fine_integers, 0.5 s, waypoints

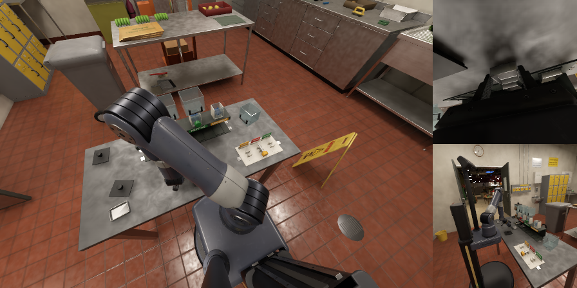R 412 170 24, 64 -11 -76, 16 99 0, 58. Base. Head -24 56. Camera 6 126 751, 51 -22 -83, -40 -92 0
41182,17000,2359,1965,24337,-747,5773,0,0,0,-4106,9806

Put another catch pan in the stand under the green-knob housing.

42165,14261,6694,1613,24239,-449,5387,0,5,0,-4096,9804
